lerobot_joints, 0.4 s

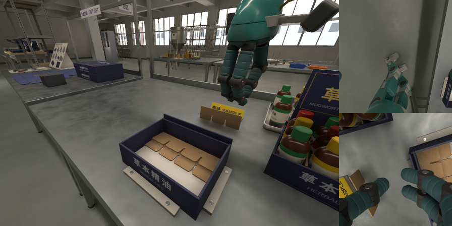R joints 92 47 -72 101 86 -93 -57, 465 -107 166, 11 -10 -99, -64 76 -15, 14, tips 0 -16 145, 12 15 147, -12 15 147. L joints 38 124 -13 99 -55 104 -22, 293 480 389, 0 0 -100, 83 -56 0, 126, tips 0 75 145, 12 -74 147, -12 -74 147. Torso joints 485. Base. Head 6 27. Camera 199 9 251, 89 9 -45, 10 -100 0
{"right_j1.pos": 92.4, "right_j2.pos": 47.0, "right_j3.pos": -72.4, "right_j4.pos": 101.3, "right_j5.pos": 85.8, "right_j6.pos": -93.0, "right_j7.pos": -57.0, "right_grip.pos": 11, "right_thumb_x.pos": 0.0, "right_thumb_y.pos": -16.2, "right_thumb_z.pos": 145.2, "right_index_x.pos": 11.5, "right_index_y.pos": 14.6, "right_index_z.pos": 146.8, "right_middle_x.pos": -11.5, "right_middle_y.pos": 14.7, "right_middle_z.pos": 146.9, "left_j1.pos": 37.9, "left_j2.pos": 123.6, "left_j3.pos": -12.5, "left_j4.pos": 98.7, "left_j5.pos": -55.2, "left_j6.pos": 103.7, "left_j7.pos": -22.4, "left_grip.pos": 100, "left_thumb_x.pos": 0.0, "left_thumb_y.pos": 75.1, "left_thumb_z.pos": 145.4, "left_index_x.pos": 11.5, "left_index_y.pos": -74.1, "left_index_z.pos": 146.5, "left_middle_x.pos": -11.5, "left_middle_y.pos": -74.1, "left_middle_z.pos": 146.5, "t1.pos": 484.8, "forward.pos": 0.0, "left.pos": 0.0, "turn_left.pos": 0.0, "pan.pos": 5.7, "tilt.pos": 26.9}

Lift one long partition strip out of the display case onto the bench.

{"right_j1.pos": 92.4, "right_j2.pos": 47.5, "right_j3.pos": -72.4, "right_j4.pos": 103.2, "right_j5.pos": 85.3, "right_j6.pos": -92.9, "right_j7.pos": -61.4, "right_grip.pos": 12, "right_thumb_x.pos": 0.0, "right_thumb_y.pos": -16.6, "right_thumb_z.pos": 145.5, "right_index_x.pos": 11.5, "right_index_y.pos": 15.7, "right_index_z.pos": 146.6, "right_middle_x.pos": -11.5, "right_middle_y.pos": 15.0, "right_middle_z.pos": 146.5, "left_j1.pos": 37.9, "left_j2.pos": 123.6, "left_j3.pos": -12.6, "left_j4.pos": 98.7, "left_j5.pos": -55.2, "left_j6.pos": 103.7, "left_j7.pos": -22.4, "left_grip.pos": 100, "left_thumb_x.pos": 0.0, "left_thumb_y.pos": 75.1, "left_thumb_z.pos": 145.4, "left_index_x.pos": 11.5, "left_index_y.pos": -74.1, "left_index_z.pos": 146.5, "left_middle_x.pos": -11.5, "left_middle_y.pos": -74.1, "left_middle_z.pos": 146.5, "t1.pos": 484.8, "forward.pos": 0.0, "left.pos": 0.0, "turn_left.pos": 0.0, "pan.pos": 5.7, "tilt.pos": 26.9}
